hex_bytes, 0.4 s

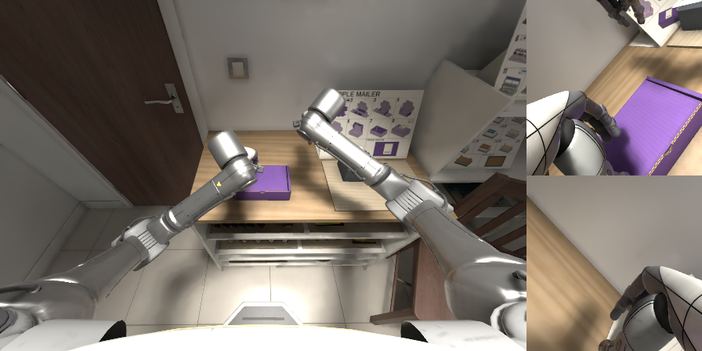R 178 478 597, 15 99 6, -11 -4 99, 17, tips 15 28 135, 16 74 136, 7 47 80, -11 44 72. L -53 522 437, -6 100 -2, -30 -4 -95, 47, tips 13 -19 134, 25 -83 135, 7 -83 135, -11 -84 132. Base. Head 0 50. Camera 1471, 0 77 64, 100 0 0

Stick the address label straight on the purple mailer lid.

6A682A83E7AD7ABBBFDB97FB80C7FF7FE7E68008008008008008008007C07D47E88167F87059238037EC8018008068007FF8247FF800800800800800800800800
